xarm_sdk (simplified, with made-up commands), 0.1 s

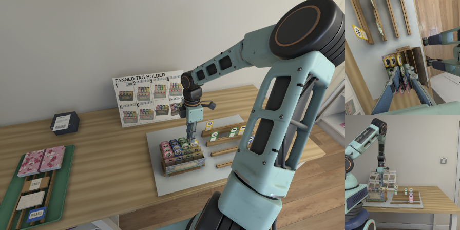R 423 -87 179, -16 0 -99, -99 0 16, 20. Base. Head -15 45. Camera -1 114 783, 68 -18 -71, -26 -97 0
arm.set_servo_cartesian([422.9, -86.6, 179.4, 171.0, 0.1, -90.2])
arm.set_gripper_position(123)
base.move(0.0, 0.0, 0.0)
head.move(-15.0, 45.1)

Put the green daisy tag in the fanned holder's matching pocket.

arm.set_servo_cartesian([433.7, -135.1, 174.4, 174.0, -0.2, -90.2])
head.move(-14.9, 45.1)
